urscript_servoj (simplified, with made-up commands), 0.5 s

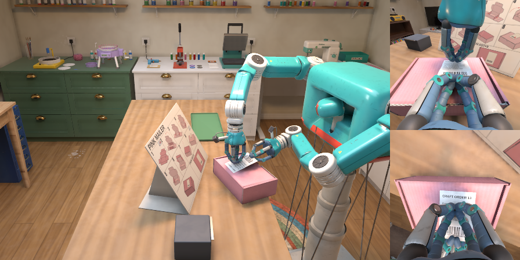R joints 99 21 -102 66 -64 62 2, 517 -14 107, -1 13 -99, -58 -81 -10, 5, tips 0 -9 124, 8 0 124, 0 9 124, -9 0 123. L joints 54 2 -83 97 -23 -112 -130, 435 -26 105, 95 15 -26, 30 -67 68, 0, tips 0 6 122, 6 0 123, 0 -5 122, -5 0 123. Torso joints 500. Base. Camera 965 1016 773, -24 -87 -43, -97 26 1
right: servoj([1.7192, 0.3705, -1.7797, 1.1536, -1.1169, 1.0860, 0.0305])
right: rq_move(246)
right: set_thumb([0.000, -0.009, 0.124])
right: set_index([0.008, 0.000, 0.124])
right: set_middle([0.000, 0.009, 0.124])
right: set_ring([-0.009, 0.000, 0.123])
left: servoj([0.9396, 0.0407, -1.4562, 1.6929, -0.4059, -1.9561, -2.2774])
left: rq_move(255)
left: set_thumb([0.000, 0.006, 0.122])
left: set_index([0.006, 0.000, 0.123])
left: set_middle([0.000, -0.005, 0.122])
left: set_ring([-0.005, 0.000, 0.123])
set_torso([0.500])
set_base([0.000, 0.000, 0.0000])

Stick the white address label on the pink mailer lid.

right: servoj([1.7040, 0.3503, -1.8022, 1.1343, -1.1119, 1.0611, 0.0210])
right: rq_move(251)
right: set_thumb([0.000, -0.008, 0.124])
right: set_index([0.008, 0.000, 0.123])
right: set_middle([0.000, 0.008, 0.123])
right: set_ring([-0.008, 0.000, 0.123])
left: servoj([0.9373, 0.0397, -1.4580, 1.6883, -0.4062, -1.9524, -2.2744])
left: set_thumb([0.000, -0.011, 0.110])
left: set_index([-0.030, -0.001, 0.086])
left: set_middle([-0.001, 0.028, 0.090])
left: set_ring([0.028, -0.001, 0.093])
set_torso([0.502])
set_base([0.000, 0.000, -0.0003])
